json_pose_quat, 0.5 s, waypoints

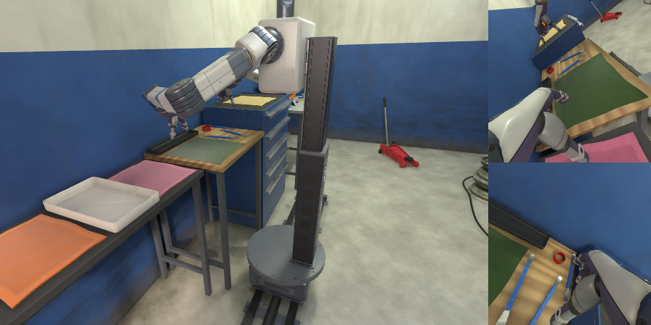R 472 -232 1037, 0 0 -100, 99 -15 0, 72, tips 15 -12 123, 15 105 124, 6 44 75, -10 40 66, -21 39 60. L 471 234 986, -3 -3 -100, -14 99 -3, 96, tips 15 12 123, 23 -106 124, 6 -106 125, -10 -40 66, -21 -39 60. Base. Camera -284 1140 1343, 39 -83 -41, -91 -41 -3
{"right": {"position": [0.472, -0.232, 1.037], "rotation": [0.001, -0.759, -0.651, 0.000], "gripper": 0.072, "thumb": [0.015, -0.012, 0.123], "index": [0.015, 0.105, 0.124], "middle": [0.006, 0.044, 0.075], "ring": [-0.010, 0.040, 0.066], "little": [-0.021, 0.039, 0.060]}, "left": {"position": [0.471, 0.234, 0.986], "rotation": [0.015, 0.068, -0.997, 0.016], "gripper": 0.096, "thumb": [0.015, 0.012, 0.123], "index": [0.023, -0.106, 0.124], "middle": [0.006, -0.106, 0.125], "ring": [-0.010, -0.040, 0.066], "little": [-0.021, -0.039, 0.060]}, "base": [0.000, 0.000, 0.000]}

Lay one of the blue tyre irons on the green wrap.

{"right": {"index": [0.015, 0.106, 0.124], "ring": [-0.010, 0.040, 0.067]}, "left": {"position": [0.466, 0.217, 0.966], "rotation": [0.003, 0.011, -1.000, 0.000], "little": [-0.021, -0.038, 0.060]}}
